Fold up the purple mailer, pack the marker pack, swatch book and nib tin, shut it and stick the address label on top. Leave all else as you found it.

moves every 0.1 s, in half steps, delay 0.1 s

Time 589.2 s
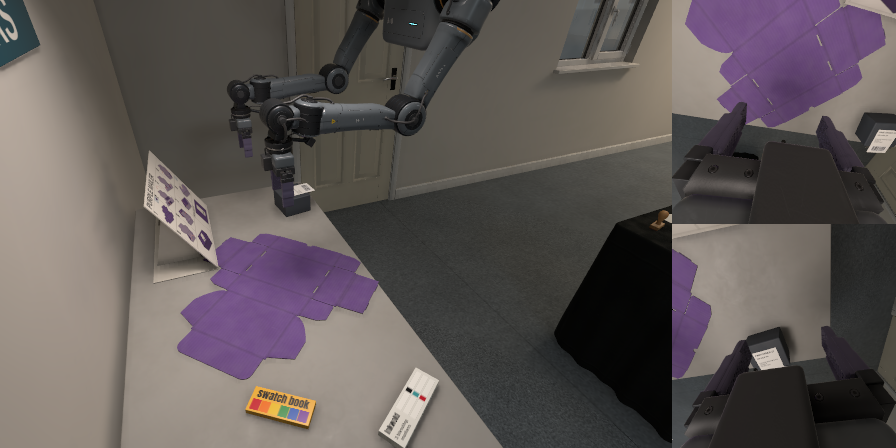C533 R418630576500600500461500592094e500571613 L467618465500600500460500592094e550572501

hold
B500503500
B500511501
B500523502
B500534503
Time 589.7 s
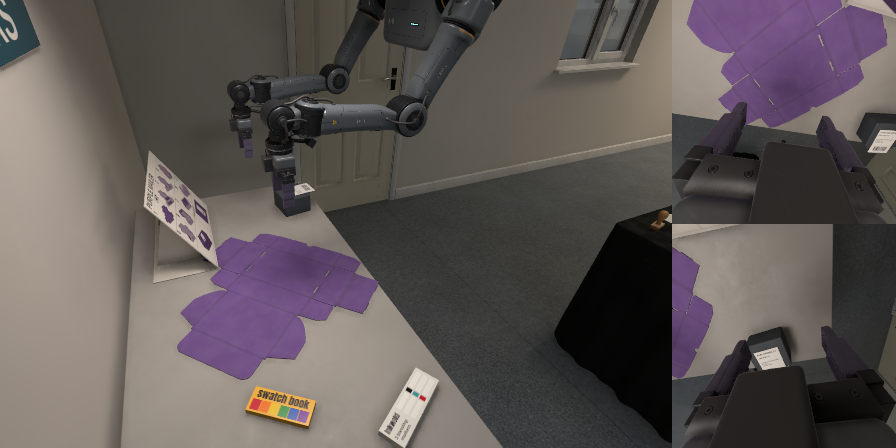C533 R419630573500600500461500592094e501571611 L468618463500600500460500592094e550572499

B500543504
B500551505
B501558505
B501562505
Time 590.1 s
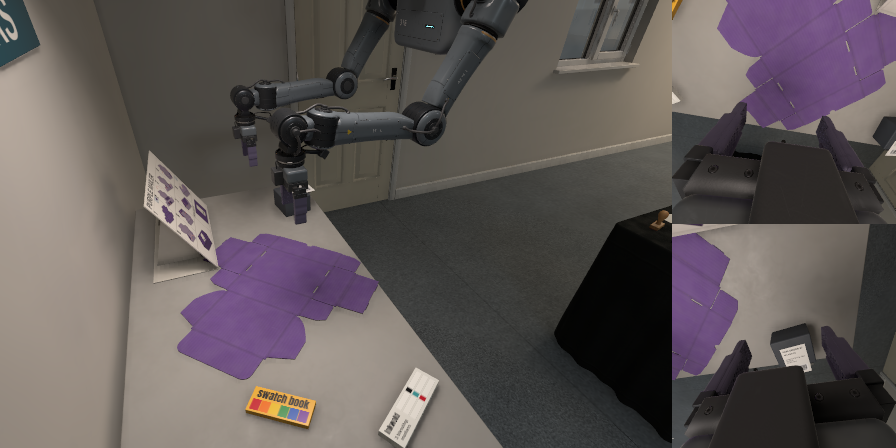C533 R427630552500600500459500591094e508571594 L478618442500600500459500591094e559572482

B500564505
B500565506
B501563506
B501559505
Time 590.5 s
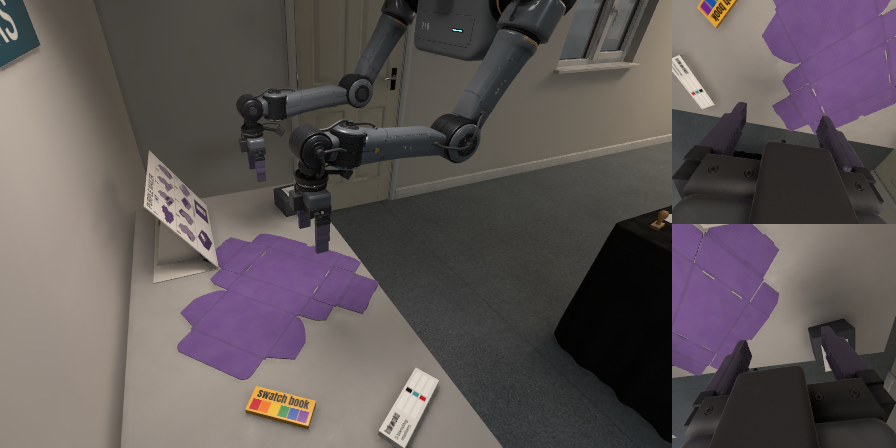C533 R439630523500600500458500591094e519571566 L491618414500600500457500590094e571572456

B500553504
B500546504
B500538504
B500528503
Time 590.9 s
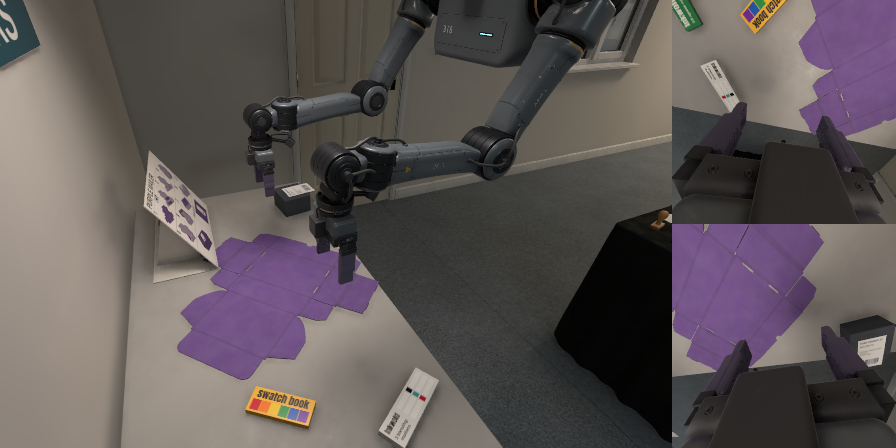C533 R449631500500600500457500590094e528571543 L503618392500600500456500590094e582572433

B500516501
hold
hold
hold
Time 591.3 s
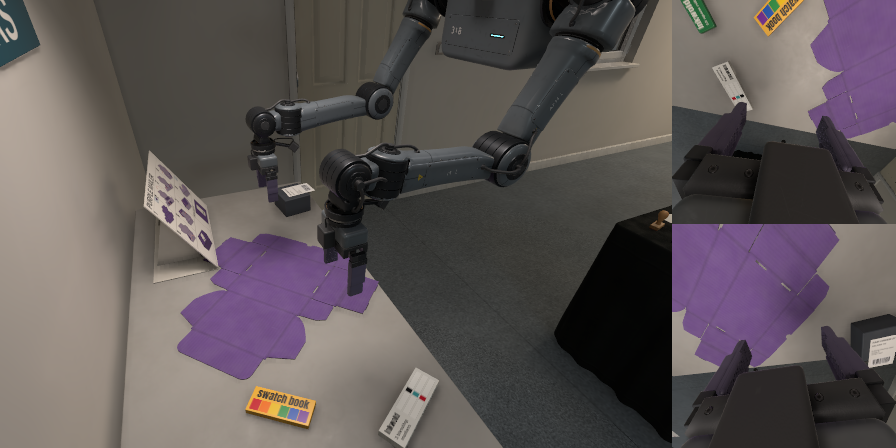C533 R451630494500600500456500590094e532571535 L505618386500600500456500590094e586572426

hold
hold
hold
hold
L498500501
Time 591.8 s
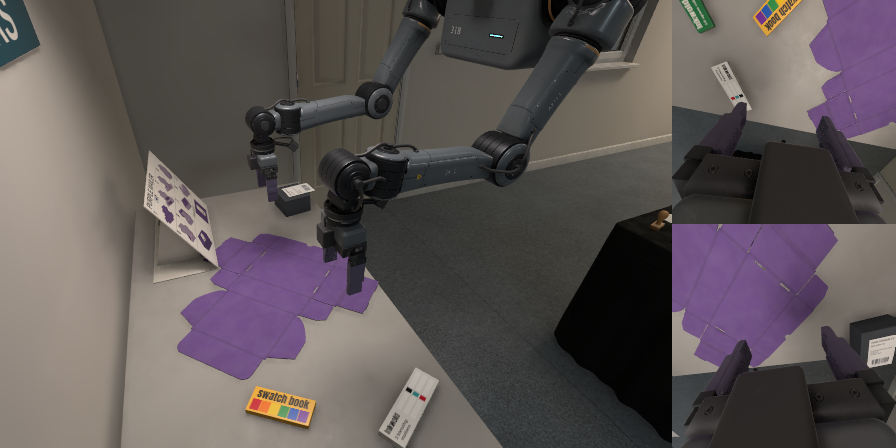C533 R451630494500600500456500590094e531571536 L505618386500600500456500590094e586572426

L490498503496502502500
L480496509493504504500
L466496513489508506500
L452494521487512509500
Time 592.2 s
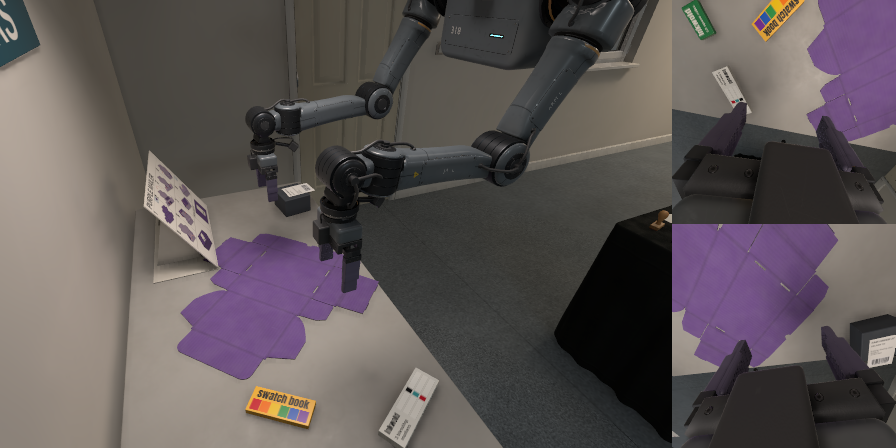C533 R451630494500600500456500590094e531571536 L502617388498600496458502591094e586571426

L440492532483514511500
L430490544481518515500
L422490557483522518500e486492496
L418492575484526522500e486490494
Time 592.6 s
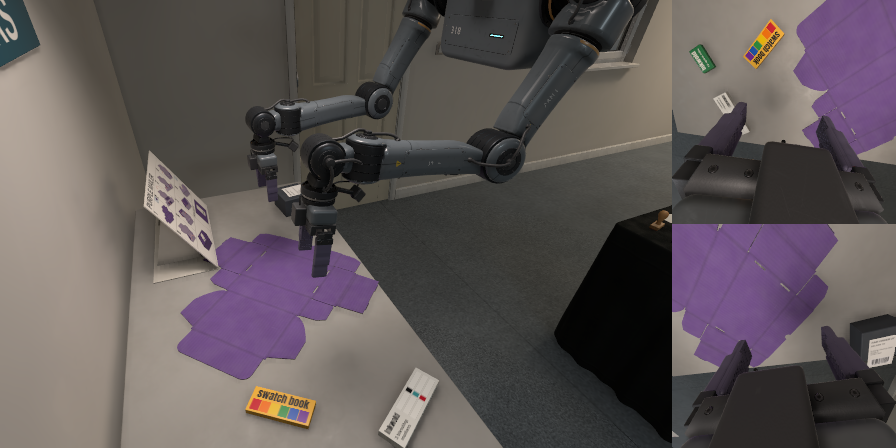C533 R451630494500600500456500590094e531571536 L488615396487598484469511594094e583570425

L420496592485528524500e485488497
L426502612490532523500e485488497
L437512628496536522500e482488496
L455522641500540518500e484488495
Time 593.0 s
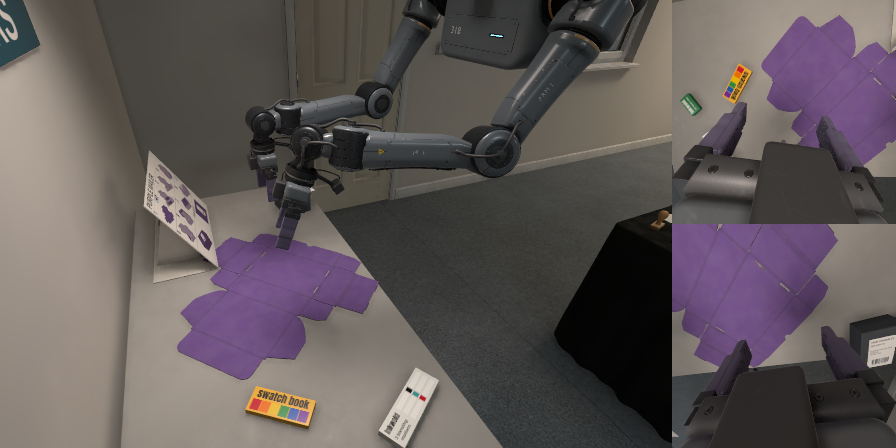C533 R451630494500600500456500590094e531571536 L471615418467592479488518598094e579567424

L478536652505542513500e485488497
L506550653511540508500e486488494
L530552647514538501500e484484491
L545538637514536497500e479480491
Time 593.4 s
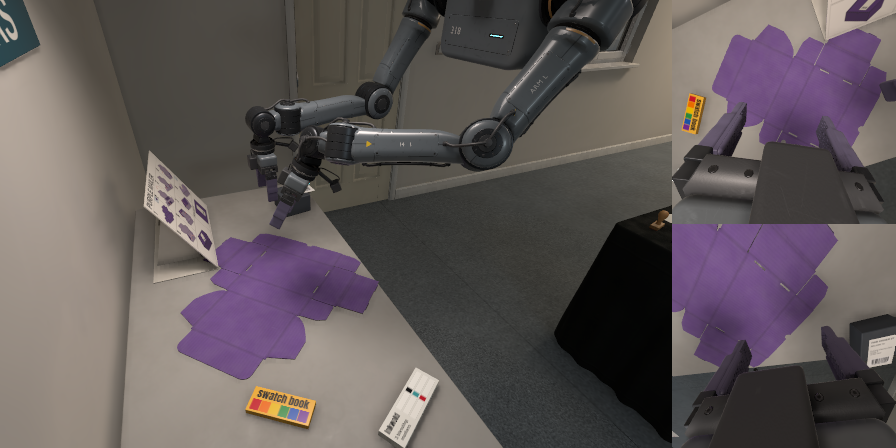C533 R451630494500600500456500590094e531571536 L467623446455589492513515598094e575564423

L552518629515530494500e474474489
L559502616514524493500e470468486
L572500598512520489500e469466485
L588510576507516483500e469464485
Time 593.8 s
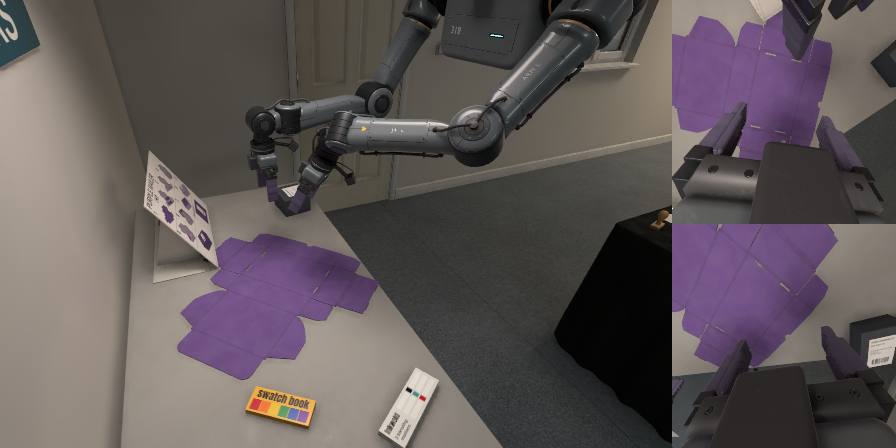C533 R451630494500600500456500590094e531571536 L480627477459590513537503593094e570558421

L599522550502512478500e470464486
L603528524498508474500e475466486
L604532499494504472500e478468489
L599530482490502473500e480470488
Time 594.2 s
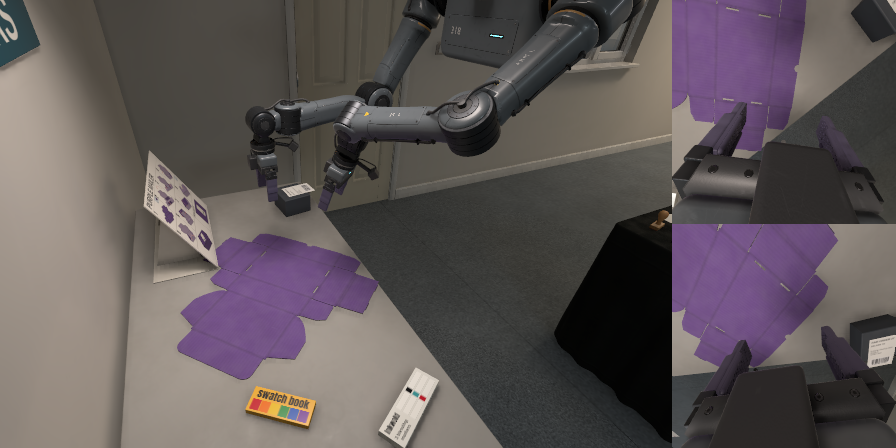C533 R451630494500600500456500590094e531571536 L502633486476596516544497590094e564551417

L591528470487500475500e483472489
L580524462486498478500e485476492
L566518463487496480500e488478495
L554512465489496483500e491482496
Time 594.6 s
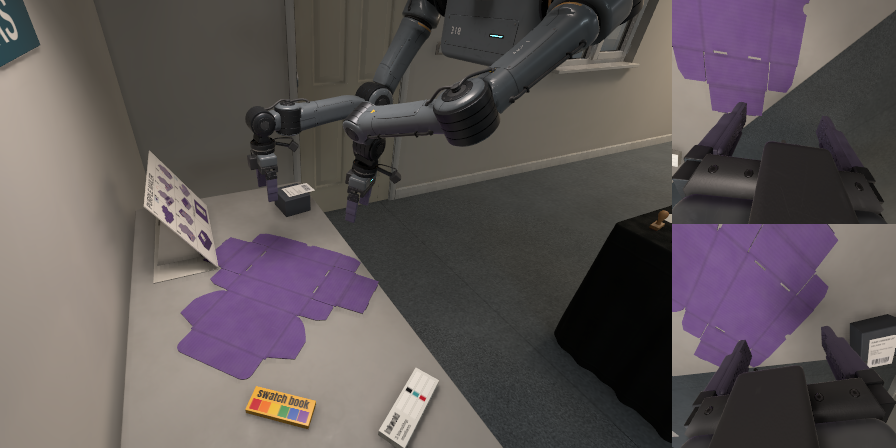C533 R451630494500600500456500590094e531571536 L521639480492599506543497590094e560545415

L540508472490498489500e494488497
L525506480492498493500e495492498
L511502492
hold
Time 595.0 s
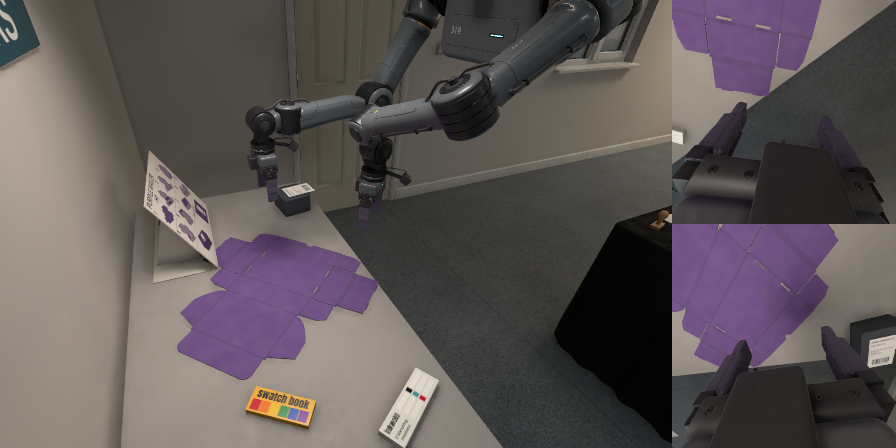C533 R451630494500600500456500590094e531571536 L528641474499600500541500591094e559542414

hold
R494502506498488501460
R487506514497474504460
R483508518497464506460
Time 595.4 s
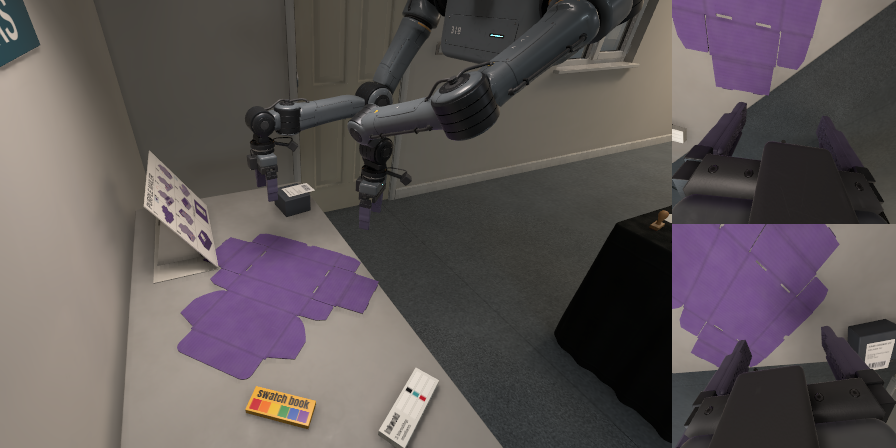C533 R450631495499600499451500587094e531571536 L528640474500600500541500591094e559542414

R484508517497456506500
R483508516498450508460
R483508516498448508460
R484506517498448508460
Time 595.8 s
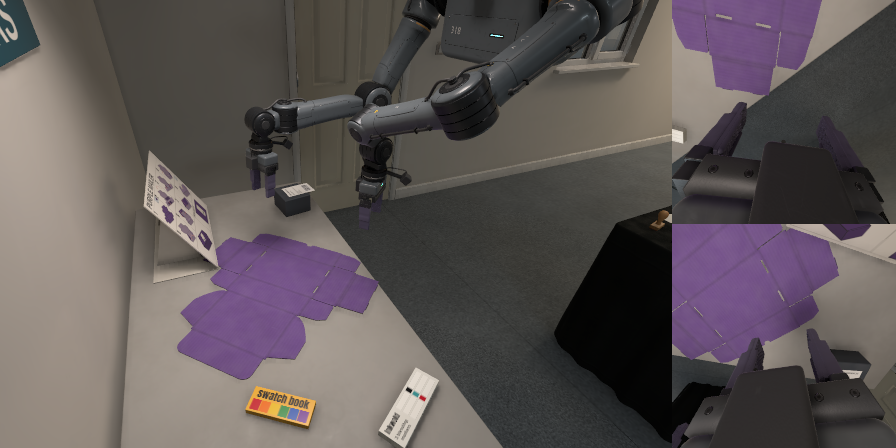C533 R446633499495600496424498564051e531571539 L528640474500600500541500591094e559542414

R483506516497448511460
R485506515498448513470
R487506514499448512500
R484506513501450511500
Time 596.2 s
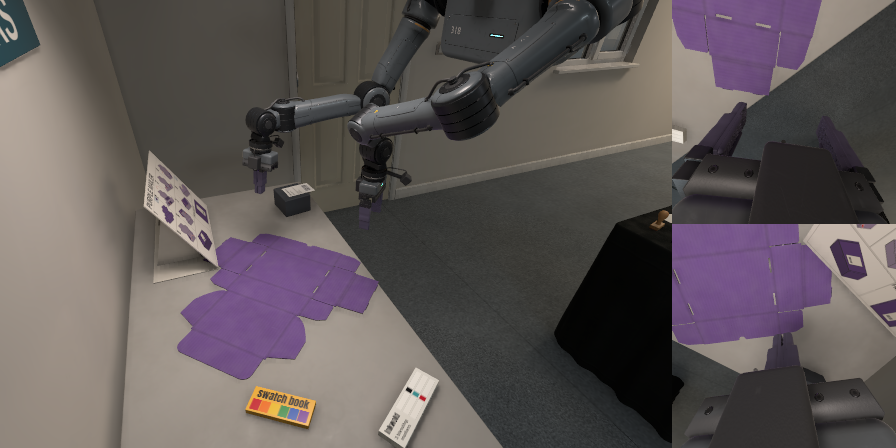C533 R443634502489599491405492529000e530572543 L528640474500600500541500591094e559542414

R484506513499450512500
R487504514500448513500
R489506513502448512500
R486506512503450514500
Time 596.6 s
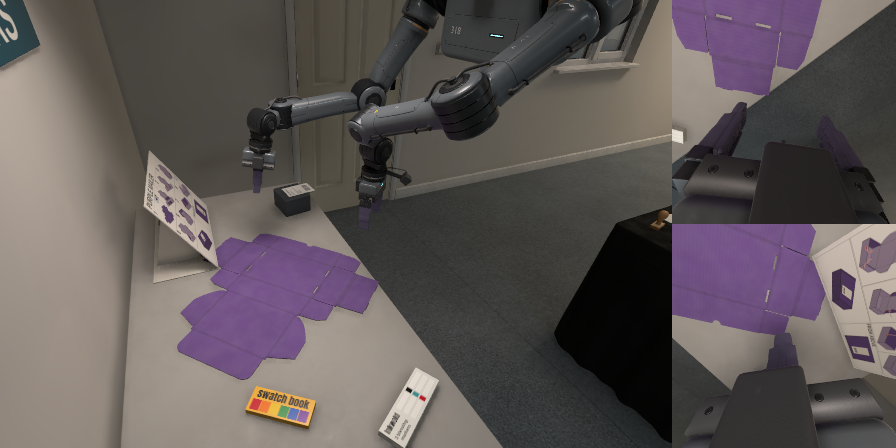C533 R440635505484598487402483489000e528571548 L528640474500600500541500591094e559542414

R484504513503450514500
R485506515504448516500
R485506515504450516500
R486506516506450515500
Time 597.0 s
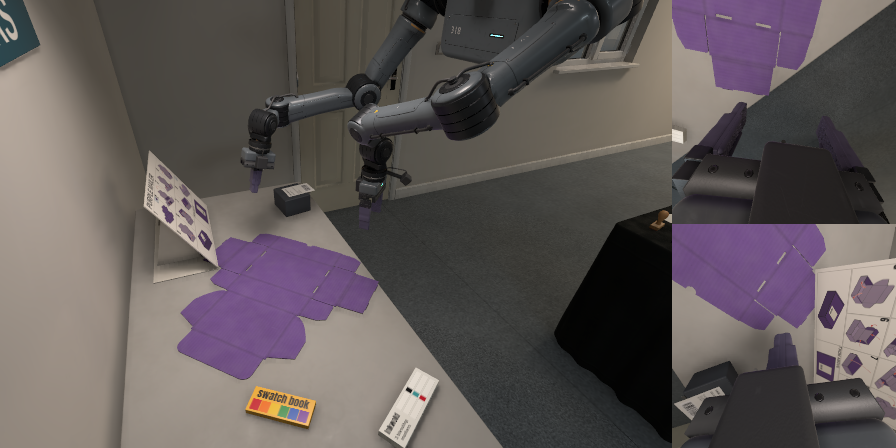C533 R436637508479596483416473452000e525569555 L528640474500600500541500591094e559542414

R483506516507450517500
R482506517507450517500
R481506519507452517500
R477504521507456517500e487488527
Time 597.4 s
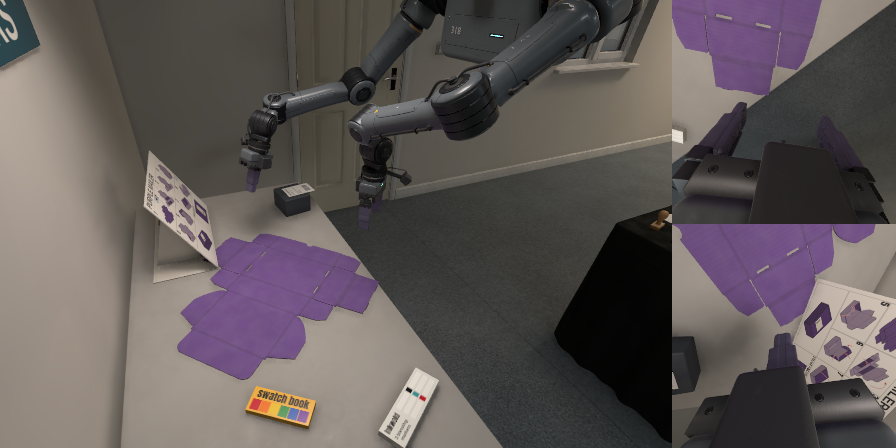C533 R433638512474594479445468423000e520566562 L528640474500600500541500591094e559542414

R476506524506462515500e486488521
R475504525503476510500e484484513
R473502526
R483500516
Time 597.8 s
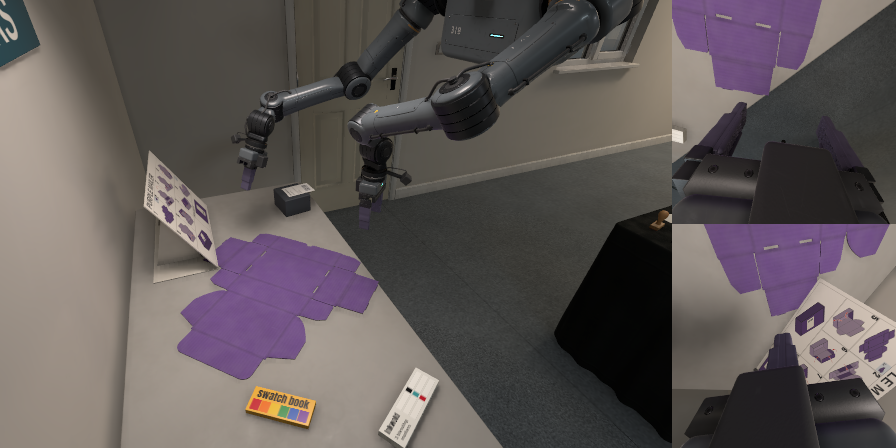C533 R427639517471593475467466412000e517563567 L528640474500600500541500591094e559542414

R496500505
hold
hold
R500502500
R500508500e500508500 L500506500e500506500
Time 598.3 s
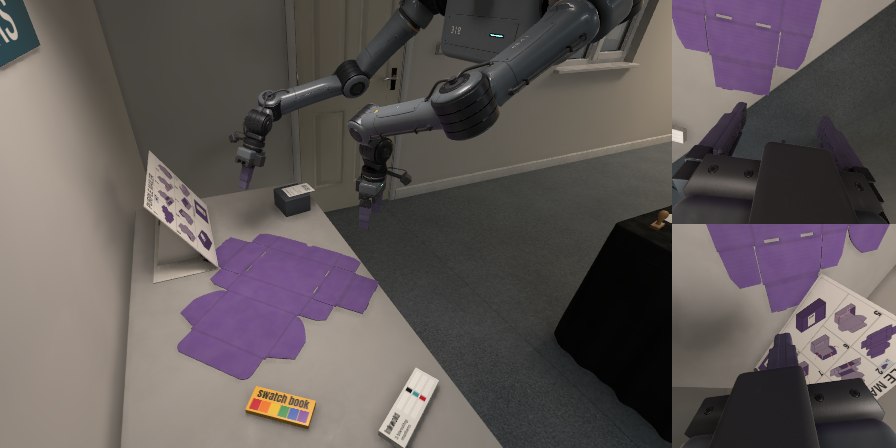C533 R426639518471593475467466412000e516562567 L528640474500600500541500591094e559542414

R500518500e500520500 L500518500e500518500
R500530500e500532500 L500532500e500532500
R500540500e500538500 L500542500e500540500
R500550500e499540498 L502550499e501544502
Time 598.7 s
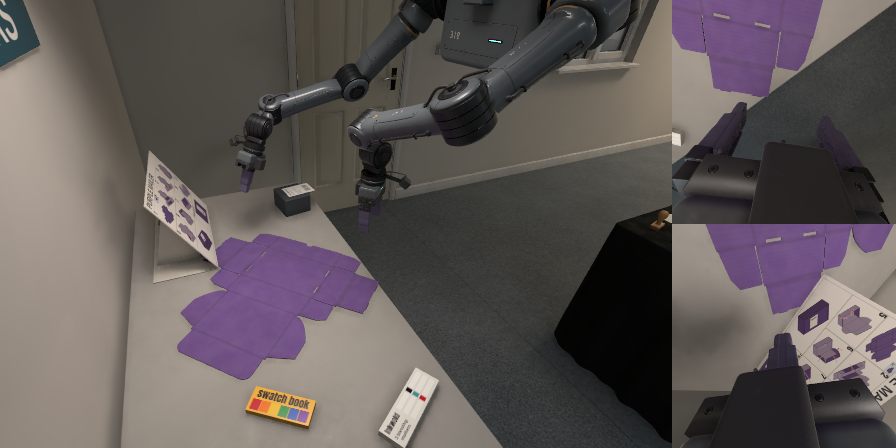C533 R426642518471593475467466412000e516566567 L528643474500600500541500591094e559546414

R500548500e499540498 L500548500e501544502
R500542500e500540500 L500542500e500542500
R498538501e500540500 L498538501e500540500
R500540500e500540500 L499540498e500540500
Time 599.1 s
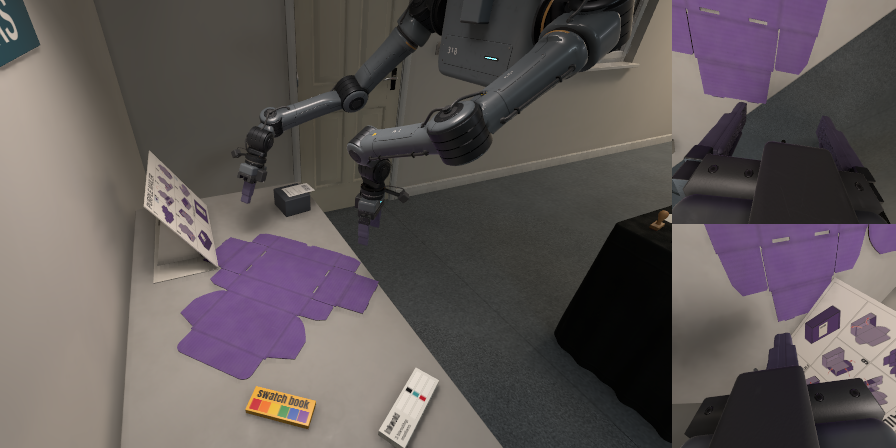C533 R426654518471593475467466412000e515575567 L528655474500600500541500591094e559556414

R500540500e500540500 L500540500e500540500
R500540500e500540500 L500540500e500540500
R500538500e500540500 L500538500e500540500
R500538500e500540500 L500538500e500540500
